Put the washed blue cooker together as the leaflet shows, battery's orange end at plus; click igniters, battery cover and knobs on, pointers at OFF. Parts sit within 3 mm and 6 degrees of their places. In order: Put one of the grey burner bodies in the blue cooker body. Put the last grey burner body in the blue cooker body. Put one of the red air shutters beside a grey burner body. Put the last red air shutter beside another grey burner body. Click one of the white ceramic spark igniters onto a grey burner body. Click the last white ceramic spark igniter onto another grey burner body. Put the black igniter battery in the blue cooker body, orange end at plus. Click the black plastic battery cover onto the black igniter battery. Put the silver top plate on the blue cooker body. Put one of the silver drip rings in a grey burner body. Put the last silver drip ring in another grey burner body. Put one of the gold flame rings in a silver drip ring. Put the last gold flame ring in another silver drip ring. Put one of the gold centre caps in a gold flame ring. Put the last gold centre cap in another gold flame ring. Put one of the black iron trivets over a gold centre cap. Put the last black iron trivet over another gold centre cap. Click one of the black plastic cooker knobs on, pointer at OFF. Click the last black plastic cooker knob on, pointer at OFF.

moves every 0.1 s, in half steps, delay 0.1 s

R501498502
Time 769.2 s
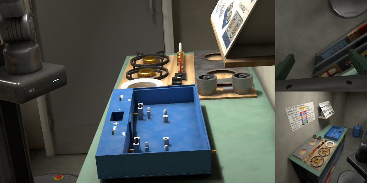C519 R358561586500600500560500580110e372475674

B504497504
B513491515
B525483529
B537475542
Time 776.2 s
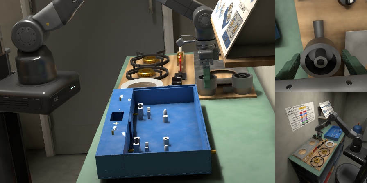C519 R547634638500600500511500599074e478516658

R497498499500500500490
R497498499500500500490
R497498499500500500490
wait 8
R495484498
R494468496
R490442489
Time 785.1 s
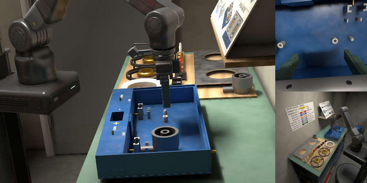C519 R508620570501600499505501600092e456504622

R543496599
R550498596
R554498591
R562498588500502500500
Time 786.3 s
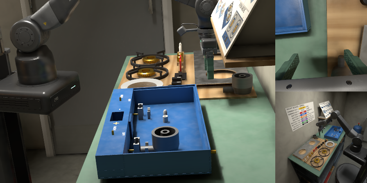C519 R550620623500600499506501600092e475513651

R593506548
R587508540
R576510531
R555512520
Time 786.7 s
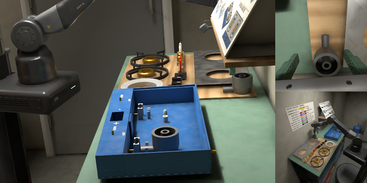C519 R569622633500600500506500600092e486529656

R530512512
R512506505
hold
hold
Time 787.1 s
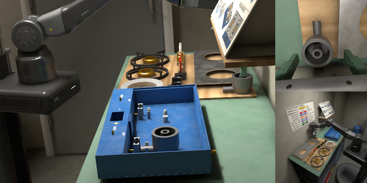C519 R578625637500600500506500600092e491539658

hold
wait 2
R497498495
hold
hold
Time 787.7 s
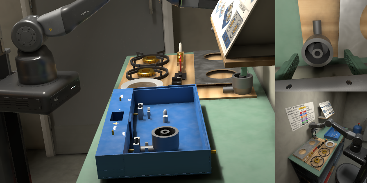C519 R578625636500600500506500600092e491539657

hold
R497506495500504500500
R499516489500508500500
R499530489500508500500
R499538494
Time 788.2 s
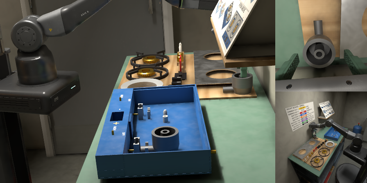C519 R578626635500600500509500600092e492540657

R498534496500502500500
R497524499
R497512499
hold
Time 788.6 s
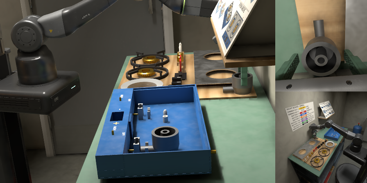C519 R578634634500600500511500599092e493544656

hold
R497496499500500500460
R497498499500500500460
R497498499500500500460
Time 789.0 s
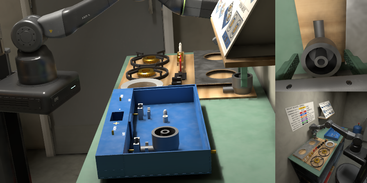C519 R578634634500600500511500599092e493545656

R497498499500500500460
R497498499500500500490
R497498499500500500490
R497498499500500500490
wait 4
R497484499
R495470498
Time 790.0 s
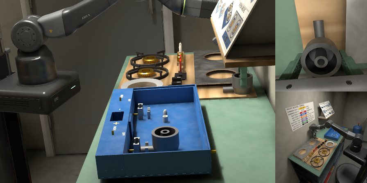C519 R578634634500600500511500599072e493545656

R488444495
R476424487
R457416472
R437424460500498500500
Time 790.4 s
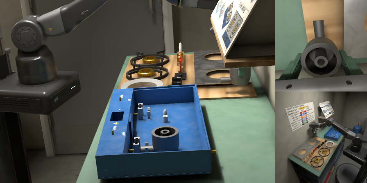C519 R575622632500600500511500599072e490537656

R422442452
R412456448500498500500
R407470443
R406478442500498500500
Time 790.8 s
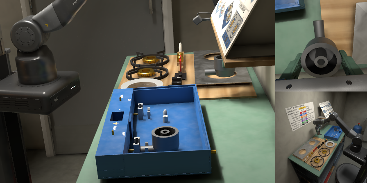C519 R559612622500600500509500600072e479519651

R406486442
R404490441501498502500
R404494441
R404496443498498501500
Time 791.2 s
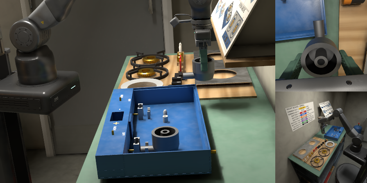C519 R539610609500600500508500600072e467506645

R404498443498498501500
R405502444
R410516444501498502500
R417530450
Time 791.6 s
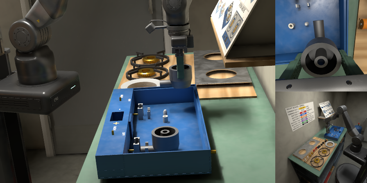C519 R519611597500600500507500600072e457498639

R437542462500498500500
R456548475
R476544487
R489530496498500501500
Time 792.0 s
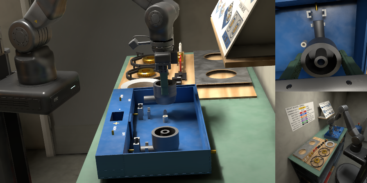C519 R507621589500600500506500600072e455498633

R496514500
hold
hold
hold
hold
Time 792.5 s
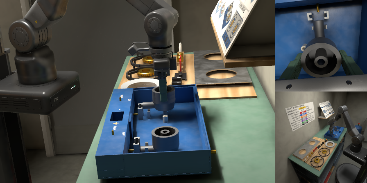C519 R506625588500600499506501600072e456500631

hold
R499496503
hold
R499496503
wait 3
R498500501
R498504501
R498506501
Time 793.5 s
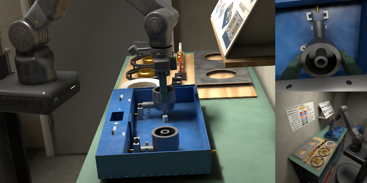C519 R507625589500600499506501600072e457500631

R498506501
R499506503
R499506503
R498506501
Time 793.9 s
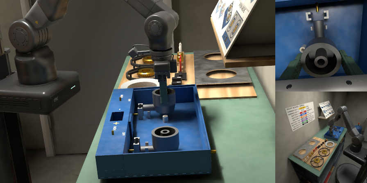C519 R507627589500600499506501600072e458501631

R496506502
R498506501
R498506501
R498506501
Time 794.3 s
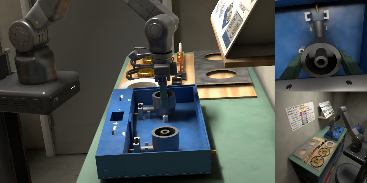C519 R507629589500600499506501600072e459502630

R498506501
R498506501
R498504501
hold
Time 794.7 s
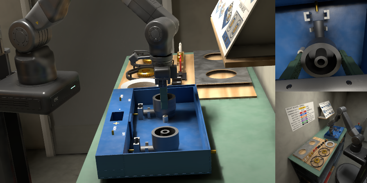C519 R507631589500600499506501600072e460504630

hold
hold
R499498503500500500510
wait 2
R498498501
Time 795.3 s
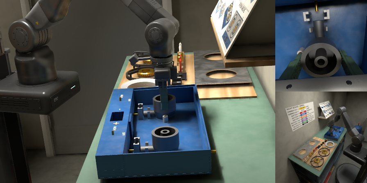C519 R507632589500600499506501600079e460504630

hold
hold
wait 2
R498486501
R498474501
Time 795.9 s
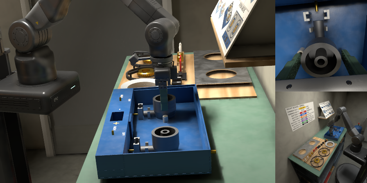C519 R507632589500600499506501600082e460504630

R499464503
R499462507
R503466523
R507476546500500500464
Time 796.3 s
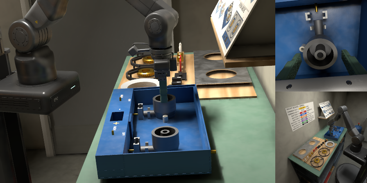C519 R507625590500600499506501600082e457500631

R514482573
R517486592
R519490602500502500500
R521492606
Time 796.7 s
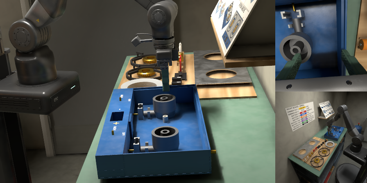C519 R510621606500600499506501600072e456497640

R521494606
R519496606
R519498606502502499500
R519498606
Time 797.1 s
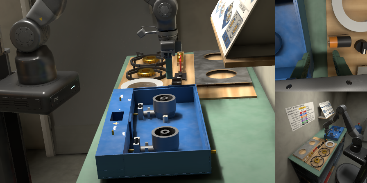C519 R514621628500600499507501600046e456494652

R519498605
R519498605
R520498604502502499500
R521500606
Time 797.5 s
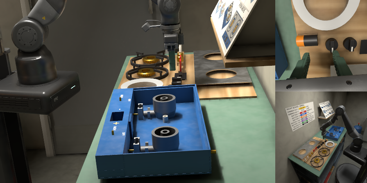C519 R519620651500600499508501600046e457494664

R519500605
R519500605
R520502604502502499500
R520504604
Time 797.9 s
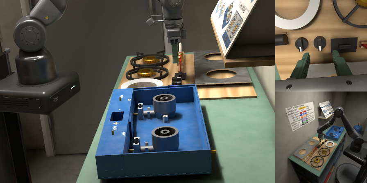C519 R523621674500600499509501600046e458496675

R519506605
R518508603
R517512592
R513514576502502499500
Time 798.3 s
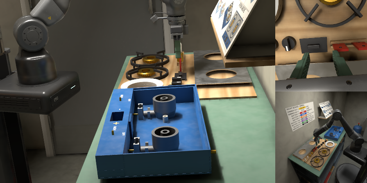C519 R528623696500600499509501600046e460500687

R508516552
R504516530
R501510511
hold
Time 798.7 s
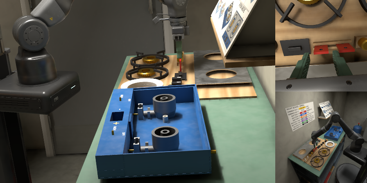C519 R530626706500600500510500599046e462505694

hold
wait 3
R496498497
hold
hold
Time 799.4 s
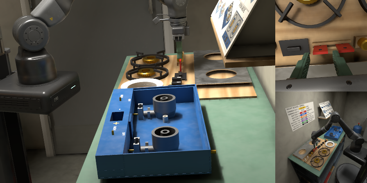C519 R530626706500600500510500599046e462505694

hold
R499510498500502500500
R499524498
R499530498500502500500
R498528496500502500500
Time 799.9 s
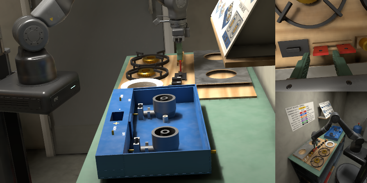C519 R530629705500600500511500599046e463506694

R496516497
R497504499
hold
R497498499500500500460
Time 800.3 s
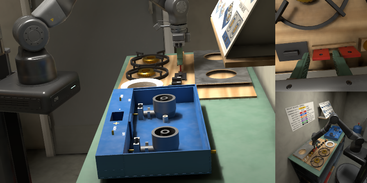C519 R530633705500600500512500599046e465508695

R497498499500500500460
R497498499500500500460
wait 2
R497498499500500500466
hold
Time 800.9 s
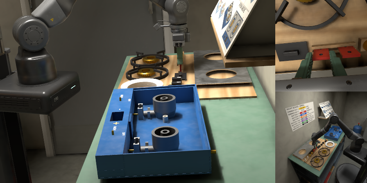C519 R530633705500600500512500599033e465508695

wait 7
R499486498
R499472498
R496460493
R493456486
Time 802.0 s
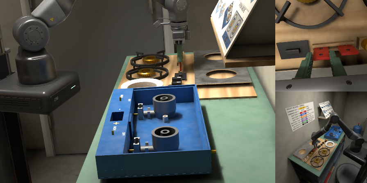C519 R530630705500600500512500599033e464507694

R488452468
R485450447
R477454422
R472462404500498500500
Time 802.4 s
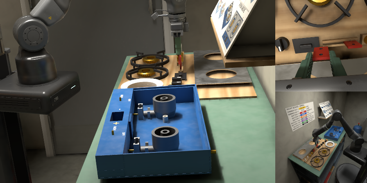C519 R528620697500600500512500599033e459501689

R471470396
R470476394
R470480394
R469484393498498501500
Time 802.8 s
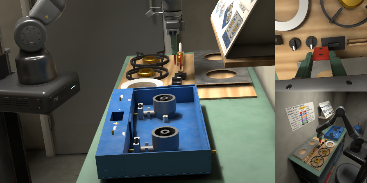C519 R522614675500600500511500599033e454493678

R469488393
R471490392
R469492393
R469492393500498500500
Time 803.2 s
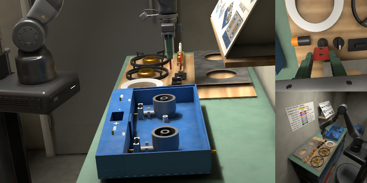C519 R516612652500600500510500599033e450490667

R469494393
R469496393
R469496393
R469496393498498501500
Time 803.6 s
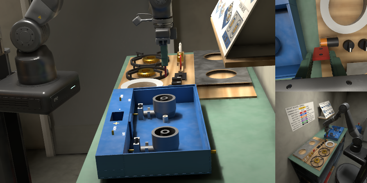C519 R510611629500600501509499600033e448489656

R469498393
R472500394
R472500394
R470498394497498499500
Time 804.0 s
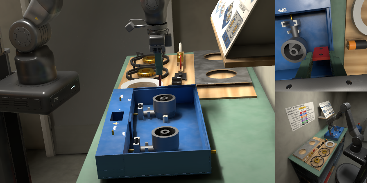C519 R504611606499600501508500600033e447490645

R467500393
R470500394
R472502394
R472502394
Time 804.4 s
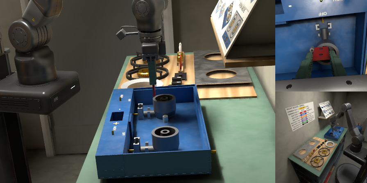C519 R498611583500600500507500600033e446492633

R470502394498498501500
R470502394
R470504394
R470508394500498500500
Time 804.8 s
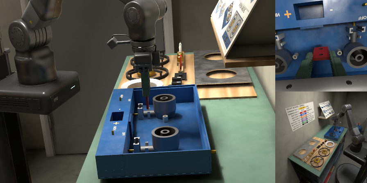C519 R492612560499600500506500600033e446497620

R470510394
R472512398
R474516408
R477520422
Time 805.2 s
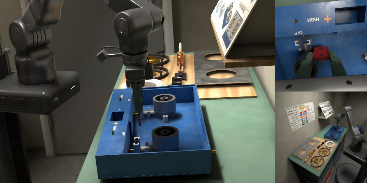C519 R487615537499600500505500600033e446506607

R484520445
R492516470
R496508491
R497502499498498501500
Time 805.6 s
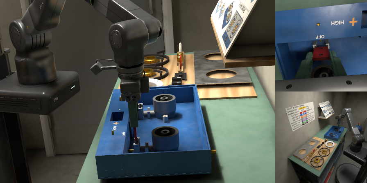C519 R484619527499600500505500600033e446513598

hold
hold
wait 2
R500498504
R499498507
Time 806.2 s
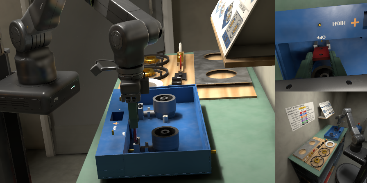C519 R484619527499600499505501600033e446514598

hold
hold
hold
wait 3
R499498503499502498500
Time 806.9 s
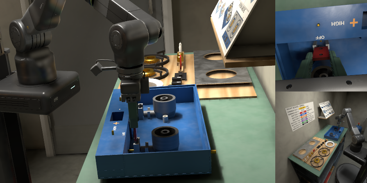C519 R484619527499600499505501600033e446513598

R501500502501504497500
R499504503
R499508503
R499506503
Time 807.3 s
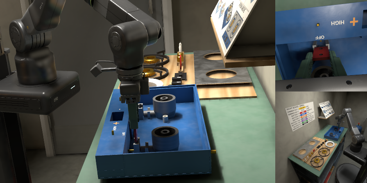C519 R484620527500600500506500600033e446514598

R499502503
R499500503
R499500503
R499502503
